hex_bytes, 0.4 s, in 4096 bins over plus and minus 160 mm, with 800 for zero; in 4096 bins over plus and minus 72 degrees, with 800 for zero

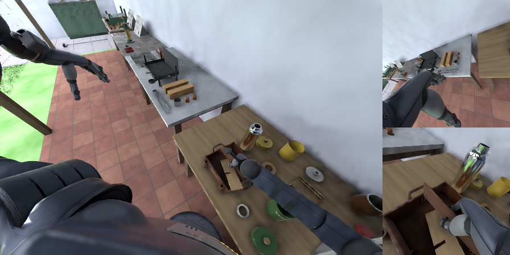R 216 660 289, -30 95 7, 62 15 77, 0, tips 19 46 124, 24 55 126, 6 47 124, -10 44 56, -22 42 50. L -345 251 394, 0 100 0, -40 0 -92, 96, tips 15 12 123, 21 -106 124, 4 -106 125, -13 -107 122, -28 -104 102. Base. Head 24 50. Camera 716, 0 77 64, 100 0 0

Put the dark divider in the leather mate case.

81A7F17A4800800800FEF7F57EA80B8008008008047FC7F2800800800800800800800800800800800800000800800800800800800800800800800800800800800800800800800800800
